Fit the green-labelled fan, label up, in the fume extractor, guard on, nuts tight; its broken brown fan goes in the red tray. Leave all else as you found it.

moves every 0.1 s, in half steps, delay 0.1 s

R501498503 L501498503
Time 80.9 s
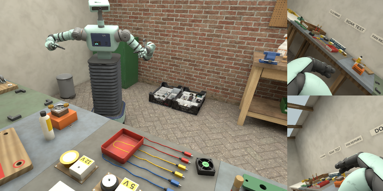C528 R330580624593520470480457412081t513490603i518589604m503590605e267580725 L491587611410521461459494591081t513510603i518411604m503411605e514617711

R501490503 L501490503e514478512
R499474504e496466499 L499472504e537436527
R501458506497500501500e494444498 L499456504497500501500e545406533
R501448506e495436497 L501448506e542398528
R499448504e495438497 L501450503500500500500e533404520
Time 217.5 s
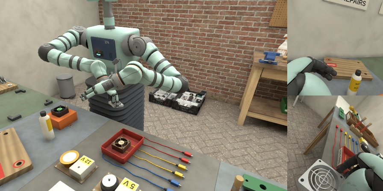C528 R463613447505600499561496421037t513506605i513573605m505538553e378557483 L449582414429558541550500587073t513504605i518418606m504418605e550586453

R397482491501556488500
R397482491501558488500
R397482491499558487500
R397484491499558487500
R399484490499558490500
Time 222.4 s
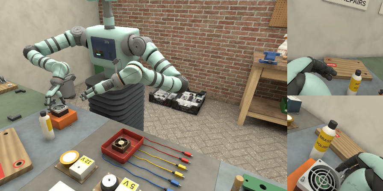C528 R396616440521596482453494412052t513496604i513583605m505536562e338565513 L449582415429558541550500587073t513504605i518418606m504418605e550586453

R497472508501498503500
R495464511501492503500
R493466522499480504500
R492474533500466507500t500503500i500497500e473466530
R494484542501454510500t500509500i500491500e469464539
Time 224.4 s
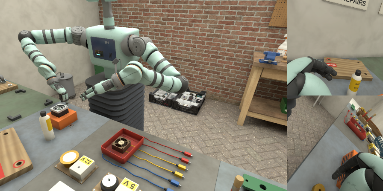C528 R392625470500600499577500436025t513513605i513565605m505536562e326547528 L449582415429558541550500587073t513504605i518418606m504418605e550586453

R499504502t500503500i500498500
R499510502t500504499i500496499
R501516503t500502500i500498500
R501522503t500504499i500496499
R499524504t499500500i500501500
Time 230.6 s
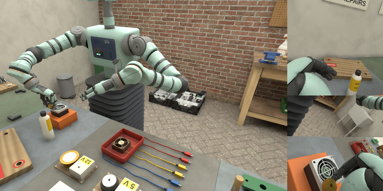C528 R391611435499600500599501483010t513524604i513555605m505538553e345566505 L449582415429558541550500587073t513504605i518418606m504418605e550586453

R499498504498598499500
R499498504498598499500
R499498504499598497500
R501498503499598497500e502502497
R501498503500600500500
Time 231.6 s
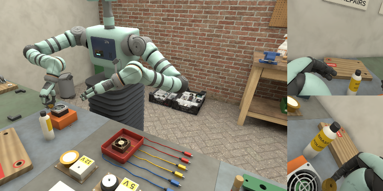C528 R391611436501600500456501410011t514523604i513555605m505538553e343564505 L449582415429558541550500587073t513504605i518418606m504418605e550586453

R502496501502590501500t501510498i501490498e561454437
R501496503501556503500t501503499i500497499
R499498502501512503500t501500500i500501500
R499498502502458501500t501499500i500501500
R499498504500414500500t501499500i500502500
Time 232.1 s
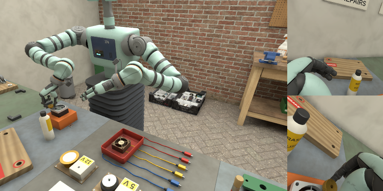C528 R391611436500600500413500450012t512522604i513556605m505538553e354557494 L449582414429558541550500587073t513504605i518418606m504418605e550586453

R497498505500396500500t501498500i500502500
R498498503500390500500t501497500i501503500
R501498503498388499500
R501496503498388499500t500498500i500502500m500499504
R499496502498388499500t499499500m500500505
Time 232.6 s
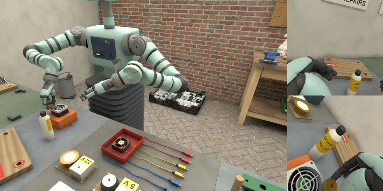C528 R391611436500600501488501401017t514519604i513559605m505538553e339564510 L449582415429558541550500587073t513504605i518418606m504418605e550586453

R499496502499390497500m500500505
R499496502501390498500m500500505
R500496500501390498500i500501500m500500504
R502496501499390497500m500499504
R502496501499390497500
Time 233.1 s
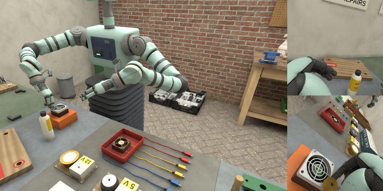C528 R391611436499600501580502440018t513518604i513560605m505537560e338563512 L449582415429558541550500587073t513504605i518418606m504418605e550586453

R502496501501388498500
R502498504500388500500t500502500i500497500
R502496504500390500500t500504500i500495500
R501496503499398502500i500495500
R501496503499436502500t500504500i500495500
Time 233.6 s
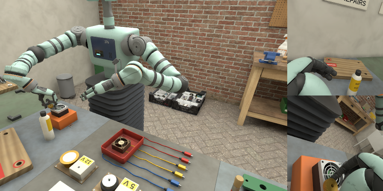C528 R391611436501600500592499538015t513520604i513559605m506536562e355562494 L449582414429558541550500587073t513504605i518418606m504418605e550586453

R498496503501476503500t500503500i500499500
Rt500501500i500497499
R497498505t500505499i501492498m500500499
Rt501510497i502487496m500500497
Rt501512497i502485496
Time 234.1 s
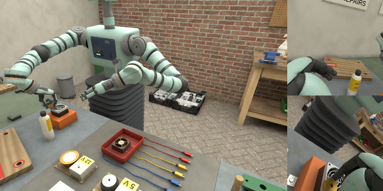C528 R391611436500600500577500564011t513523604i513557605m506536562e363560489 L449582415429558541550500587073t513504605i518418606m504418605e550586453

R498498503499526502500t502517494i503480493m500500497
R498498503499570502500t501519494i503478492m500500497
R497496505500600500500t502521493i504477491
R497496505498610499500m500500497e415516569
R498498503498612499500
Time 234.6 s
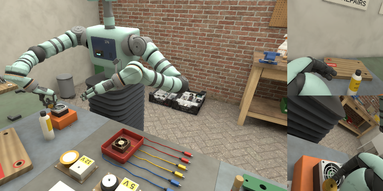C528 R391611436499600501597501524009t512524604i514555605m506536558e352563497 L449582414429558541550500587073t513504605i518418606m504418605e550586453

R498498503498612499500t507520493m500500497
R498496506498612499500t510519493i494479491
R498496506498610499500t512519493i493479490
R499496504498610499500t513519493m500501499
R499498502498610499500t510519493i501478492m500501499
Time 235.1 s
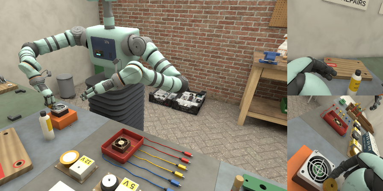C528 R391611436499600501569502428008t510525604i515555606m506536554e336560513 L449582415429558541550500587073t513504605i518418606m504418605e550586453

R501498503497610498500t506518494i501480493
R502496504497610498500t503516495i502482494m500501499
R502496504497612501500t500514495i502485495
R503496502499612502500t499512496i502486496
R502496501499612502500i502487496
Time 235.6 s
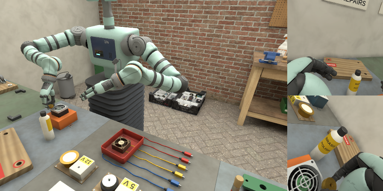C528 R391611436501600501473501404010t518524604i512555605m506538553e340559507 L449582415429558541550500587073t513504605i518418606m504418605e550586453

R502496501499612502500t500516495i503483494
R502496501499586502500t500509498i501491498
Rt501500500i500501500
R499496502499484502500t502499500
R499498502500434500500t503499500i500502500
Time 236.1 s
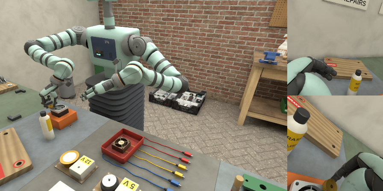C528 R391611436501600500413500451012t514523604i512555606m506538553e354555494 L449582414429558541550500587073t513504605i518418606m504418605e550586453

R501498503500404500500t502499500i500502500
R499498504498394499500t501498500i500503500
R498496503498390499500t500496500i500503500
R499496502498388499500t498497500i500503500m500499503
R501498503501388498500t497498500m500499506
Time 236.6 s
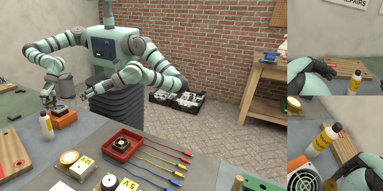C528 R391611436500600501478501403016t517520604i512559605m506538553e340562508 L449582415429558541550500587073t513504605i518418606m504418605e550586453

R501498503501390498500t497499500m500498506
R499494502499390497500m500499506
R498494499498390496500t498500500m500500504
R500494500498390496500
R502494501499390497500t499500500
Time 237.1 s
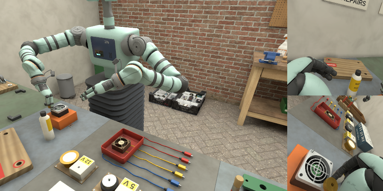C528 R391611436499600501573502432018t514518604i512561606m506536560e337561513 L449582415429558541550500587073t513504605i518418606m504418605e550586453

R502496501501390498500m500500501
R502496501500388500500
R502496504500388500500t500505500i500494500
R502496504500390500500
R501496503499414502500i501494500
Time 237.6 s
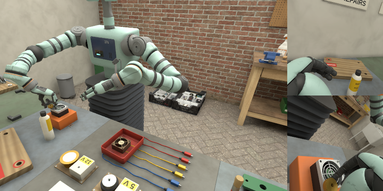C528 R391611436500600500596499529017t513519604i512560606m506536562e353562496 L449582414429558541550500587073t513504605i518418606m504418605e550586453

R499496502499458502500t500504500i501498500
Rt500503499i501494498
Rt501512497i502485496m500500498
R497498505501500503500t501519493i503477491m500500497
Rt502521493i504476491
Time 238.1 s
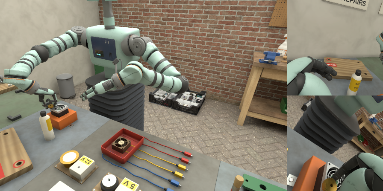C528 R391611435501600500578499563011t513523604i513556605m506536562e363560489 L449582415429558541550500587073t513504605i518418606m504418605e550586453

Ri504476491m500500497
R497496505499526502500m500500497
R496498507499570502500t504521493e441528542
R494498506500600500500t508521492i494479490m500500497
R494496506500610500500t512521492i492480490 L497496505500500500500
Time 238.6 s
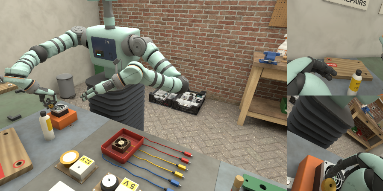C528 R392611435499600500590500543006t506525603i524550605m506536557e357563493 L450582414429557541550500587073t513504605i518418606m504418605e550586453

R497496505500612500500t515519493i493479490m500500497
R498496503498612499500t516519493
R498496503497612501500t516519493i498477490m500501498
R498498503498612499500t512518494i499480492
R498498506498610499500t507515495i500484494
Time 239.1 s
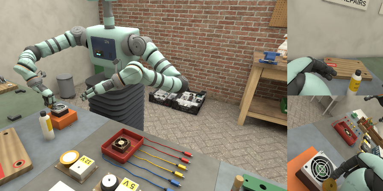C528 R391611435499600501583502444009t514524604i515554606m506537553e339565511 L449582414429557541550499587073t513504605i518418606m504418605e550586453

R500496507498610499500t499511497i501489497m500501500
R503496507498612499500t496508498i501490497e512510486 L499496504
R504496505498612499500t496509498i502488497
R503496502497612501500t498511497i502485496
R502496501497612501500t501513496i503483494
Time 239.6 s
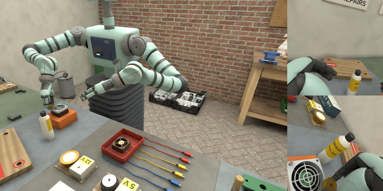C528 R391611436500600502494502400011t516524604i512556606m506538553e339564511 L449582415429557541550499587073t513504605i518418606m504418605e550586453

R501496503499612502500t502514496
R501496503499610502500i502485495e570464429
R502496501498586503500t500507498i501493498
Rt499500500i500501500
R501496503499486502500t500499500
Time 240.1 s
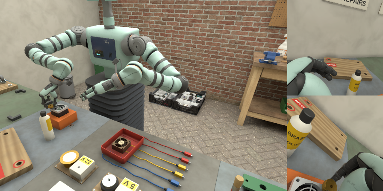C528 R391611436501600500414501448011t515523604i513554605m506538553e353558495 L449582414429557541550499587073t513504605i518418606m504418605e550586453

R498496503498434499500i500501500
R498498503499404497500t501498500i500501500e439532558
R498498503500392500500t500497500i500502500
R501498503500390500500t499495500i500505500m500499503
R501496503498388499500t498497500i500504500m500500505
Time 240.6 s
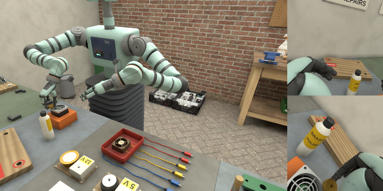C528 R391611436500600501458501409015t515520605i512557605m506538553e343563505 L449582415429557541550499587073t513504605i518418606m504418605e550586453

R501496503499388497500
R499496502499390497500t499500500m499500505
R497496501498390496500m499499504
R499496502499390497500m500499504
R500496500499390497500
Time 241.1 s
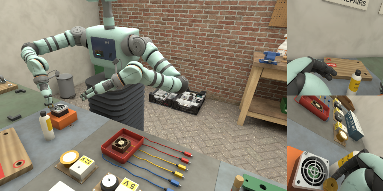C528 R391611436499600501558501418020t513517605i512561605m505537560e336562514 L449582415429557541550499587073t513504605i518418606m504418605e550586453

R502496501499390497500i500499500
R503496502499390497500m500500501
R503496502500388500500
R501496503499388502500t499505500i500494500
R501496503499390502500
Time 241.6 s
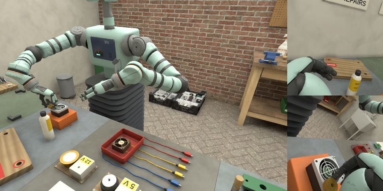C528 R391611436500600500600500509019t513517605i512561606m506536562e348564500 L449582415429557541550499587073t513504605i518418606m504418605e550586453

R501496503499416502500t499505500i500494500
R499496504501458503500t500505500i500499500
Rt501505499i501493498
Rt501509497i502487496m500500497
hold
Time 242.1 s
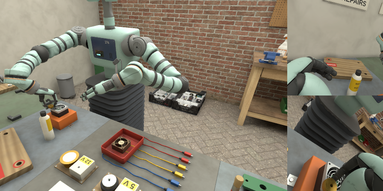C528 R391611435500600500577500563012t512523605i512557606m505536562e363561489 L449582414429557541550499587073t513504605i518418606m504418605e550586453

R498496503500526500500t502512496i503485495
R498496503500570500500t503514496i503483495m500500497
R497498505499600502500t503517495i503482494
R496496507499610502500t504519494i503481493m500500497e416514571
R497496505500612500500t504521493i503479492m500500497e425504572
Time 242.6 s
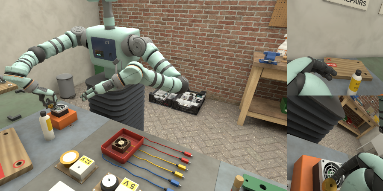C528 R392611435499600500597501525010t511523604i513555605m506537558e352564497 L449582414429557541550499587073t513504605i518418606m504418605e550586453

R498496503498612499500
R497496505498612499500t506520493m500500498
R498496506498612499500m500500498
R499498504498612499500
R501498506498610499500
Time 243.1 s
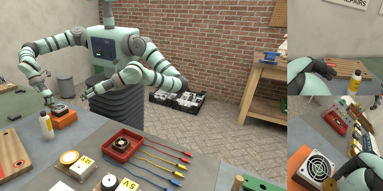C528 R391611435498600502570502428009t512525604i513555605m506537554e336560513 L449582415429557541550499587073t513504605i518418606m504418605e550586453

R503496507497612498500t504519493m500501499e511508488
R502496504497612498500
R503496502497612501500
R503496502499612502500
R503496502499612502500t503519494i504480493
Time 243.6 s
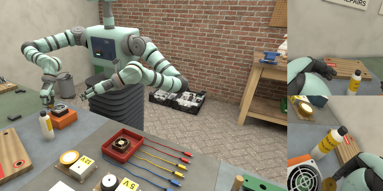C528 R391611436501600501473501404009t513524604i513554605m506538553e340560507 L449582415429557541550499587073t513504605i518418606m504418605e550586453

R504496501499610502500e571470430
R503494499496586502500t502510497i501490497
Rt502500500i497500500
R502496501500486500500t503499500i498501500
R501498503500434500500t503499500i499502500
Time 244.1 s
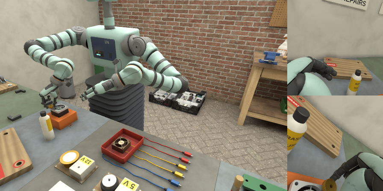C528 R391611436500600500413500451011t510522604i514555605m506538553e354554493 L449582414429557541550499587073t513504605i518418606m504418605e550586453

R499498502498404499500t503499500i500502500
R498496503498394499500t502498500i500502500
R499496504498390499500t501496500i500503500
R501496503498388499500t500497500
R499498502501388498500m500499503
